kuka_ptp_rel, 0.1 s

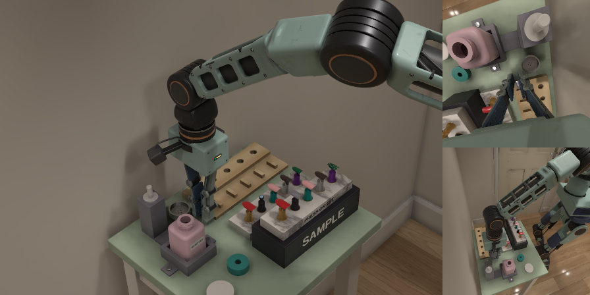R joints -48 66 -26 67 30 54 92, 546 356 29, 0 0 -100, 96 28 0, 13. Torso joints 400. Base. Camera -366 782 990, 69 -36 -63, -49 -87 -4

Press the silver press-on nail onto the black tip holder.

PTP_REL {A1 -0.08, A2 -0.36, A3 -0.09, A4 0.08, A5 -0.14, A6 0.30, A7 0.09}
GRIP(10.8)
